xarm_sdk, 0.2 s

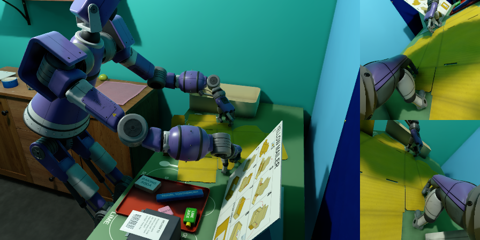R 625 -17 763, 5 15 -99, 29 94 15, 34, tips 14 13 109, 15 80 111, 6 44 74, -10 40 66. L 574 313 764, 11 -11 -99, -68 71 -15, 33, tips 14 -13 109, 15 -80 111, 6 -44 74, -10 -40 66. Base. Camera 679 -955 1461, -23 85 -47, 97 25 -2
right.set_servo_cartesian([624.8, -17.4, 763.4, 171.2, 0.1, 162.9])
right.set_gripper_position(297)
right.move_thumb(14.4, 13.3, 108.9)
right.move_index(15.2, 79.9, 110.8)
right.move_middle(6.1, 43.8, 74.2)
right.move_ring(-9.7, 40.5, 66.2)
left.set_servo_cartesian([573.6, 312.7, 763.5, -171.2, 0.3, -136.2])
left.set_gripper_position(296)
left.move_thumb(13.8, -13.4, 109.1)
left.move_index(15.2, -79.9, 110.8)
left.move_middle(6.3, -43.8, 74.2)
left.move_ring(-10.1, -40.2, 66.0)
base.move(0.0, 0.0, 0.0)

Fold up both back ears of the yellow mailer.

right.set_servo_cartesian([623.1, -14.4, 765.2, 165.8, 0.0, 162.9])
right.set_gripper_position(300)
right.move_thumb(14.8, 12.7, 110.0)
right.move_index(15.0, 80.0, 110.8)
right.move_middle(6.0, 43.9, 73.6)
right.move_ring(-9.7, 40.5, 66.3)
left.set_servo_cartesian([573.1, 308.7, 765.9, -165.5, 0.1, -136.2])
left.set_gripper_position(299)
left.move_thumb(14.7, -12.8, 109.8)
left.move_index(15.0, -80.0, 110.8)
left.move_middle(6.3, -43.8, 74.3)
left.move_ring(-10.1, -40.2, 66.4)
